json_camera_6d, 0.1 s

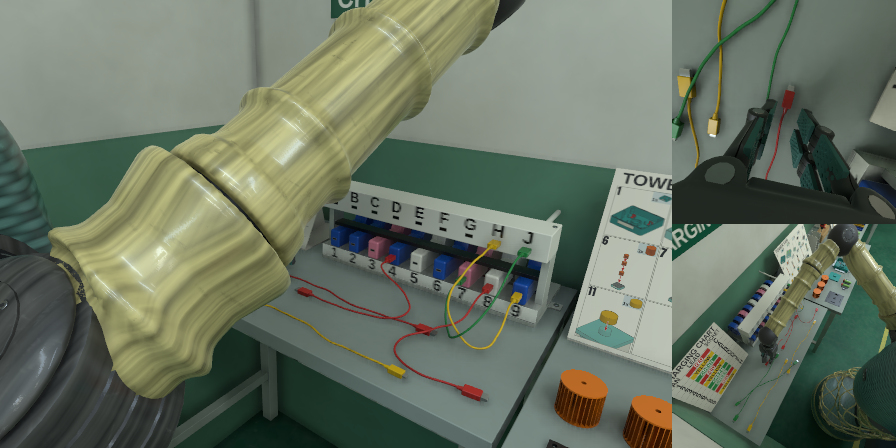R -122 68 962, -7 92 38, 61 -26 74, 30. Base. Camera 435, 2 -94 -34
{"arm": {"position": [-0.122, 0.068, 0.962], "rotation": [-0.786, -0.290, 0.545, 0.613, -0.262, 0.745], "gripper": 0.030}, "base": [0.000, 0.000, 0.000]}

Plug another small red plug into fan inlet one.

{"arm": {"position": [-0.122, 0.071, 0.964], "rotation": [-0.797, -0.286, 0.532, 0.600, -0.266, 0.755], "gripper": 0.019}, "base": [0.000, 0.000, 0.000]}
